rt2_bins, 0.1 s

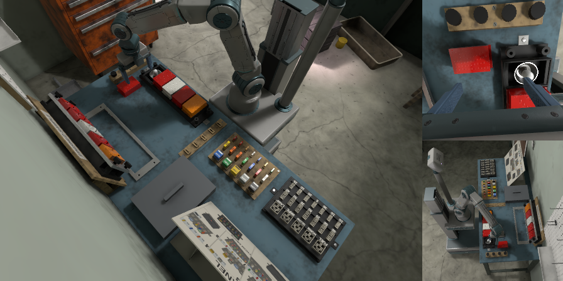R 391 -332 92, -1 0 -100, -100 -3 1, 108. Base. Camera 713 377 873, -36 -30 -88, -71 70 5

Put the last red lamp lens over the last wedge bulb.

0 137 121 126 128 128 128 4 128 128 128
